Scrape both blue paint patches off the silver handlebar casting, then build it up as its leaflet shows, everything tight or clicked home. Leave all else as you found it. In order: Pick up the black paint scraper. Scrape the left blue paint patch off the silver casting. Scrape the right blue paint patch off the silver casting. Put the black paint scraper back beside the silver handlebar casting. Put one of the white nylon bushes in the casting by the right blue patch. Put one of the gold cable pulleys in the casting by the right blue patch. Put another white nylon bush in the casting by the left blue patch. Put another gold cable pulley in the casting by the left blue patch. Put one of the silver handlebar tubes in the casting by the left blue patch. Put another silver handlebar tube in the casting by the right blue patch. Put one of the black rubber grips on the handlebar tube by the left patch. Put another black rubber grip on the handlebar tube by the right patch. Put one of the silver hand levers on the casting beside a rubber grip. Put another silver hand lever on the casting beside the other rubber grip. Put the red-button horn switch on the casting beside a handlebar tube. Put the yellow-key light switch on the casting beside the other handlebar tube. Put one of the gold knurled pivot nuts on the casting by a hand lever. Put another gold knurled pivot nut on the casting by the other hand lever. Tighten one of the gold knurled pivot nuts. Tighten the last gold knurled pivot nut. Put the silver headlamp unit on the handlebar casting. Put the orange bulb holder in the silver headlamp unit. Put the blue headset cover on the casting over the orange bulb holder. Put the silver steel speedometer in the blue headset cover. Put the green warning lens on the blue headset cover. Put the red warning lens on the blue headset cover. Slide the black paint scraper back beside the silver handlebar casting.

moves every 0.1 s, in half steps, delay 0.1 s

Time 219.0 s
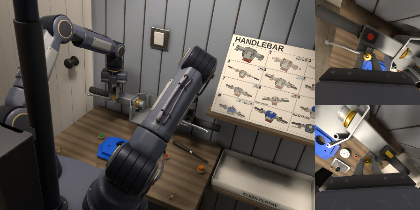C530 R539675520500600500596500527022e534584448 L464675555500600499598500482023e420582499

R498498498500608500500 L498500502500610500500
R498498498500610500500 L498500502500610500500
R498498498500608500500 L498500502502610498500
R498500498500610500500 L498500502502612498500
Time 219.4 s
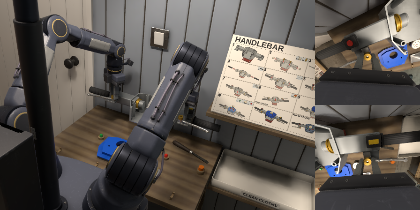C530 R539675520500600500579500439022e527582450 L464675555499600499544500410023e414585503

R498500498500610500500 L498500502500612500500
R500500498500610500500 L498500502500610500500e477520519
R500500498500608500500 L498500502502610500500
R500500498500610500500 L498500502500612500500
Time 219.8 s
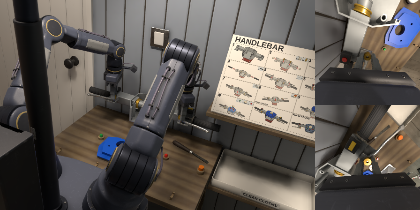C530 R539675520500600500518500402022e522580452 L464675555499600500473500404023e411587505

R500500498500608500500 L498500502500608500500
R500500498500610500500 L498500502500610498500
R500500498500608500500 L498500502500608498500
R500500498500610500500 L498500502502612500500
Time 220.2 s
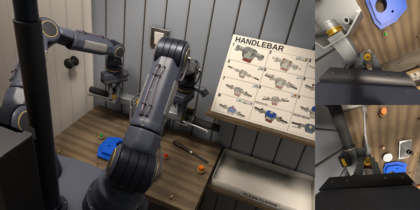C530 R539675520500600500440500420022e516580454 L464675555500600499411500455023e407590508

R500500498498608500500 L498500502502612500500
R498500498498606500500 L498500502502608498500
R498500498500608500500 L498500502502610498500
R498500498500602500500 L498500502500602500500
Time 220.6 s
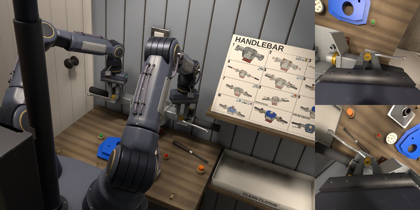C530 R539675520500600500400500501022e507581458 L464675555500600500411500545023e402594510

R498500498500564500500 L498500502500564500500e491520511
hold
hold
hold
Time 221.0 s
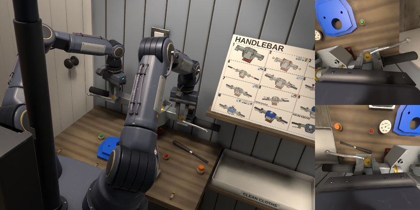C530 R539675520500600500404500529022e505581459 L464675555500600500427500568023e401596512

R498500498500500500510 L498500502502500498510
R498500498500500500509 L498500502502500498509
hold
hold
L498500500500500500500
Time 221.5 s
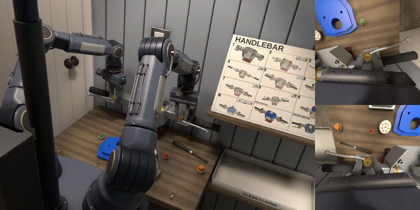C530 R539675520500600500404500529031e505581459 L464675555500600500427500568025e401596511

R500496498
R500496498500476500500 L500498496500476500500
R500498498500432500500 L500498498500432500500
R500500498500402500500 L500498498502402500500
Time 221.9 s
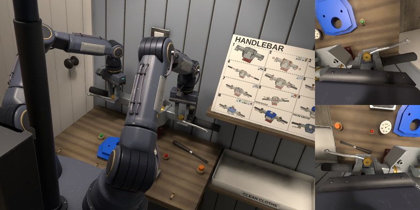C530 R539675520500600500402500522031e505581458 L463675555500600500422500563032e401596511

R502498498500392500500 L500496498502392500500
R500498498500390500500 L500498498500390500500
R500498496500390500500 L500498498500388500500
R500498496502392500500 L500498498500390500500
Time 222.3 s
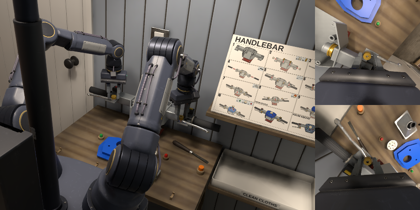C530 R539675520500600500422500438031e513580455 L463675555500600500402500479032e405591508

R498498498502392500500 L498498498500392500500
R498500498500392500500 L498498498500394500500
R500498498500392500500 L500498498500392500500
R500498498500392500500 L500498498500390500500e517494494
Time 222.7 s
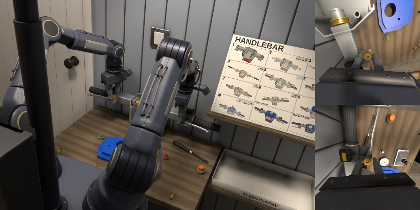C530 R539675520500600500493500400031e520580453 L463675555500600500449500414032e409588506

R498498498500390500500 L498498498500390500500
R498498498500390500500 L498498498500390500500
R500500498500394500500 L500498496500394500500
R500500498500392500500 L500498498500392500500
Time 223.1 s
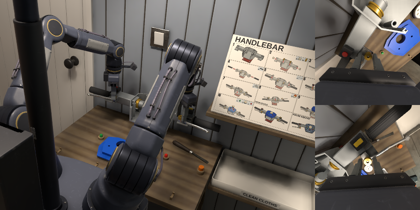C530 R539675520500600500561500421031e524581451 L463675555500600500520500402032e412586504

R500498498500392500500 L498500498500392500500
R498498498500390500500 L498498498500390500500
R498498498500392500500 L500498498500392500500
R498498498500390500500 L500498498500390500500
